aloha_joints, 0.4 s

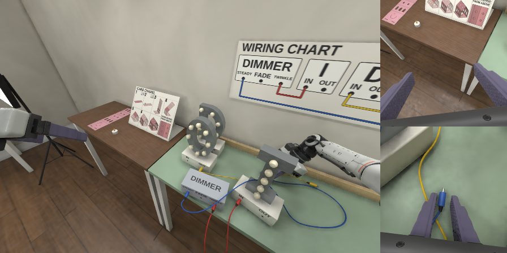R joints 70 38 -90 29 -55 76 -105, 578 -348 16, 4 51 -86, 100 -7 0, 26. L joints 23 80 11 134 -106 92 45, 441 380 349, 67 6 -74, 9 -100 0, 111. Torso joints 399. Base. Head 2 34. Camera 158 3 587, 83 3 -56, 3 -100 0
[0.397, 1.390, 0.184, 2.333, -1.849, 1.613, 0.780, 0.87, 1.226, 0.658, -1.563, 0.503, -0.966, 1.330, -1.828, 0.20, 0.399, 0.000, 0.000, 0.000, 0.034, 0.595]

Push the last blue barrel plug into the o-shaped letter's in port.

[0.398, 1.391, 0.183, 2.334, -1.848, 1.613, 0.781, 0.87, 1.236, 0.691, -1.568, 0.570, -0.974, 1.309, -1.779, 0.00, 0.399, 0.000, 0.000, 0.000, 0.034, 0.595]
